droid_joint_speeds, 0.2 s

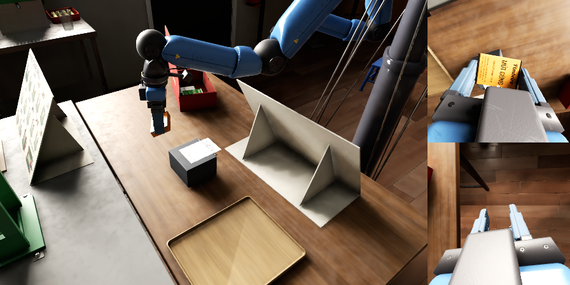R joints -11 -23 127 -17 -77 32, 398 -216 157, 49 -19 -85, -36 -93 0, 40. L joints 38 30 77 0 -105 -6, 503 544 195, 3 2 -100, 53 -85 0, 78. Torso joints 771. Base. Camera 61 1108 676, 33 -70 -63, -90 -43 0

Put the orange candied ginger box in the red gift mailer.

[0.00, 0.00, 0.00, 0.00, 0.00, 0.00, 0.57, -0.41, -0.06, 0.31, 0.05, -0.17, 0.11, 0.22, 0.000, 0.000, 0.000, 0.00]
